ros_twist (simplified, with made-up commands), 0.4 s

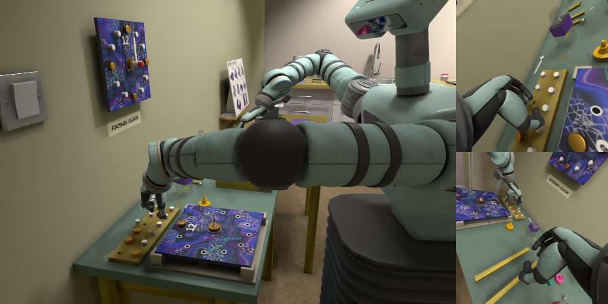R 416 -208 139, -7 25 -97, 96 29 0, 16, tips 13 19 90, 14 60 91, 5 36 62. L 642 69 35, -1 0 -100, -77 64 1, 11, tips 14 -22 91, 14 -55 91, 5 -36 62. Base. Camera 399 702 430, 9 -94 -34, -100 -10 -1

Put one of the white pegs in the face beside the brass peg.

right_twist: {linear: {x: 0.001, y: -0.002, z: -0.001}, angular: {x: 0.00, y: 0.00, z: 0.00}}
right_gripper: {position: 0.016}
right_thumb: {thumb_x: 0.000, thumb_y: 0.000, thumb_z: 0.000}
right_index: {index_x: 0.000, index_y: 0.000, index_z: 0.000}
right_middle: {middle_x: 0.000, middle_y: 0.000, middle_z: 0.000}
left_twist: {linear: {x: 0.116, y: -0.031, z: -0.037}, angular: {x: 0.01, y: 0.01, z: 0.25}}
left_gripper: {position: 0.010}
left_thumb: {thumb_x: 0.000, thumb_y: 0.000, thumb_z: 0.000}
left_index: {index_x: 0.000, index_y: 0.000, index_z: 0.000}
left_middle: {middle_x: 0.000, middle_y: 0.000, middle_z: 0.000}
cmd_vel: {linear: {x: 0.000, y: 0.000}, angular: {z: 0.000}}
